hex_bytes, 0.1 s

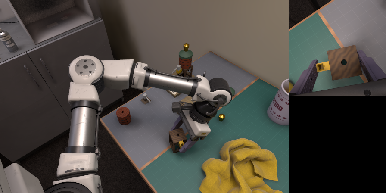R 55 628 359, -48 87 -13, -26 0 96, 73. Base. Camera 699, -8 74 67, 99 10 0

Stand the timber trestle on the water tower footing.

800800800800800800611800800800
